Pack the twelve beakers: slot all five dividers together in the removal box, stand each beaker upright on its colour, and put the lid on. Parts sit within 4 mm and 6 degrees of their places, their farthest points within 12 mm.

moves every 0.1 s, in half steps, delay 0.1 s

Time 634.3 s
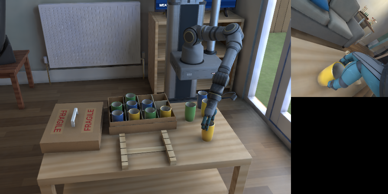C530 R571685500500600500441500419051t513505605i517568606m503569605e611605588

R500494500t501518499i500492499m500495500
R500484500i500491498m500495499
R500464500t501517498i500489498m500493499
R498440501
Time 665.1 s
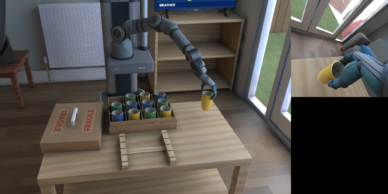C530 R578671550500600500567500426046t513507605i517566605m503566605e516599628

R405438508500542500500
R394460509500546500500
R382474510500548500500
R371482511500548500500
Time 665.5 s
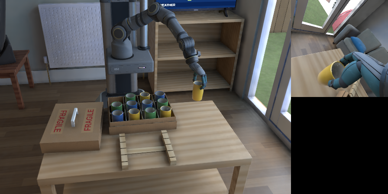C530 R564659551500600500547500412046t513507605i517566605m503566605e514587639

R361488512501546502500e487464549
R356494512501544502500e486470543
R354498513501544502500e485474537
R353500511501542502500e483476529
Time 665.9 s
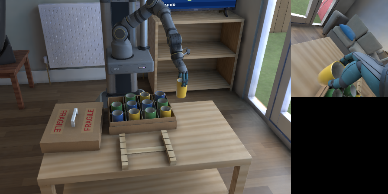C530 R542657553501600500522500403046t513507605i517566605m503566605e512580647

R353500511501542502500e485480523
R353500511501542502500e487484518
R353500511500542500500e488486513
R354500513500542500500
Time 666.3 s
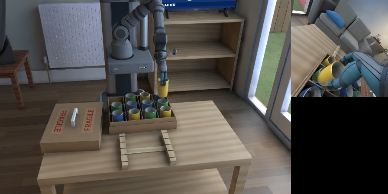C530 R518657554500600500498500400046t513507605i517566605m503566605e508576651

R353500511500542500500
R354500513501542502500
R356500512501544502500t500518498m500494499
R358500511501544502500
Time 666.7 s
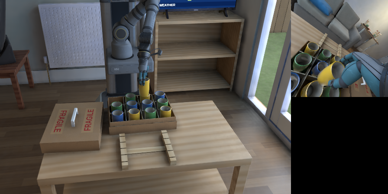C530 R494657556501600500474500403046t513507605i517566605m503566605e506573651

R366502510501546502500
R381502509500544500500
R399506509500536500500
R416508507500524500500
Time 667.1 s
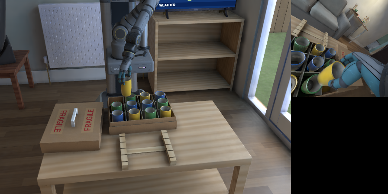C530 R471657558500600500450500413046t512507605i517566605m503566605e506574647

R438510507
hold
R487502500
hold
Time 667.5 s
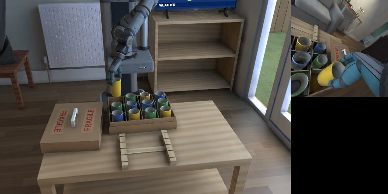C530 R460659559501600500441500419046t512507605i517566605m503566605e503573643

hold
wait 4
R499500498
hold
hold
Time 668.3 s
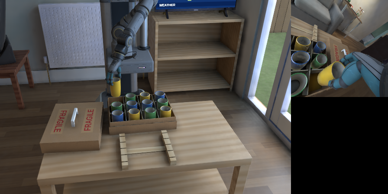C530 R459659559500600500441500419046t512507605i517566605m503566605e503573642

hold
R498520501
R498544501
R497578499
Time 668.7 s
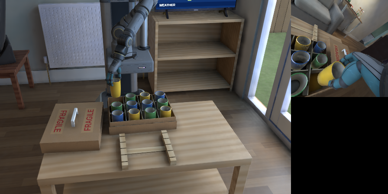C530 R459660559500600500441500419046t512507605i517566605m503566605e503573642

R495598498
R495602498499500498500
R496592500
R500568500
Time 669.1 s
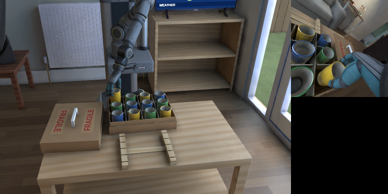C530 R459676559501600500441500419046t512507605i517566605m503566605e498573631

R502546499t501513499i500491499m501496500
R502526499t500505500i500497500m500499500
Rt500499500i500501500m500501500
Rt500499500
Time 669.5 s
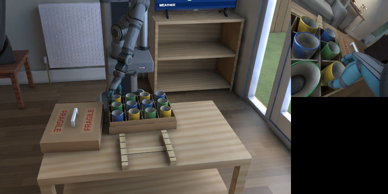C530 R459684559501600499441500419048t512506605i518567605m503566605e492574623

Rt500499500i500502500m500502500
Rt500498500i500502500m500503500
Rt500495500i500508500m500508500
Rt500493500i500510500m500510500
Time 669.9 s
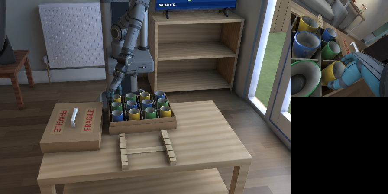C530 R459685559501600499441500419051t512505604i518569605m503568605e491574623

Rt500496500i500508500
Rt501499500
R500496500m501502500
R498478501
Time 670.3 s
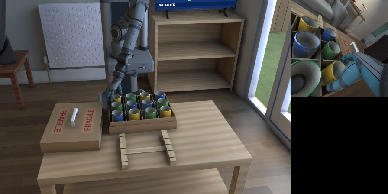C530 R459685559501600499441500419066t512499605i518578605m503578605e491574623

R495458498502504499500t500503500i500497500m500496500
R486438489502514499500t500509500i500491500m500491500
R471430474500526500500t500512500i500488500m500488500e600558539
R450440454498536501500t500512500i500488500m500488500
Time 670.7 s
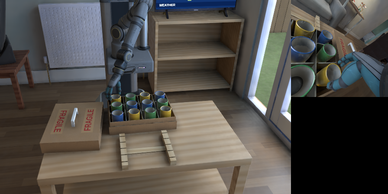C530 R457678558502600500438501422056t513504605i518573605m503573605e496574627

R432460436498542501500t500511500i500495500m500495500
R411482422500546500500t500503500i500495500m500495500
R399494416501548502500t500503500m500497500
R393500413501548502500t500500499i500498500m500499500
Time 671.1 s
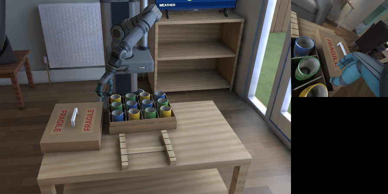C530 R448671549501600499423501436037t513515605i518565605m503564605e508588624

R392502411501548502500t500507499i500495499m500497499
R392502411500548500500t500501500i500498500m500499500
R395502412500548500500t500506499i500495499m500497499
R403504419498546501500t500499500i500501500m500501500
